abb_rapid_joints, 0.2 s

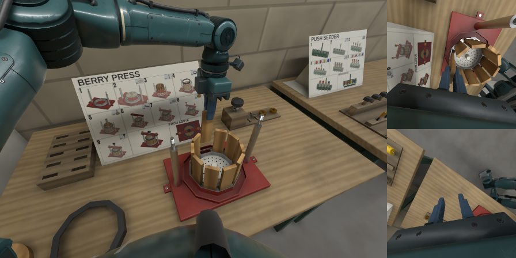R joints 125 67 -110 74 -80 106 -65, 456 -493 284, 0 0 -100, -95 31 0, 33. L joints 113 3 -114 68 123 -83 -8, 498 -8 195, -8 3 -100, -91 -42 5, 9. Torso joints 359. Base. Head 5 43. Camera 112 7 492, 73 6 -68, 8 -100 0
T_ROB_R: MoveAbsJ [125.1,66.9,-110.0,74.4,-80.2,105.8,-65.4], vmax, fine, tool0;
T_ROB_R: g_MoveTo 32.7;
T_ROB_L: MoveAbsJ [113.0,2.8,-113.8,68.0,122.7,-83.5,-8.3], vmax, fine, tool0;
T_ROB_L: g_MoveTo 8.7;
Set_torso [358.7];
Set_base [0.0,0.0,0.0];
Set_head [4.6,43.0];

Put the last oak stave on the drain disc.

T_ROB_L: MoveAbsJ [110.6,2.9,-115.5,69.5,121.3,-80.0,-7.7], vmax, fine, tool0;
T_ROB_L: g_MoveTo 0.0;
Set_base [0.0,-0.1,0.0];
